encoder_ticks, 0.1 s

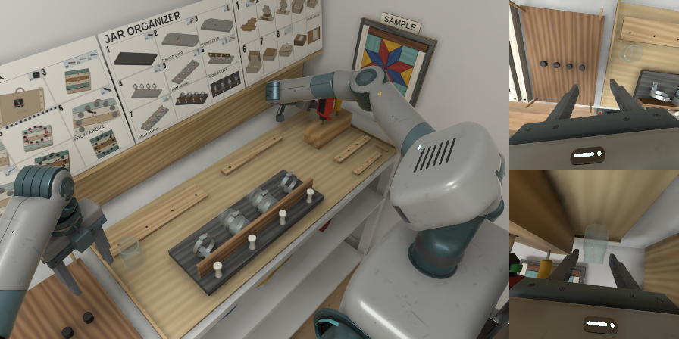R joints 97 35 -127 57 -120 94 121, 730 -634 82, -8 -86 -50, 100 -9 0, 74. L joints 102 58 -85 106 100 -102 65, 564 355 185, 0 0 -100, 26 -97 0, 77. Torso joints 617. Base. Camera 13 413 887, 52 -51 -68, -70 -71 0
3154,2447,599,2700,682,3117,3423,74,3207,2703,1078,3252,3186,886,2782,77,617,0,0,2048

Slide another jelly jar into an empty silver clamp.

3143,2448,600,2697,679,3108,3428,74,3207,2703,1078,3252,3186,886,2782,77,617,0,0,2048
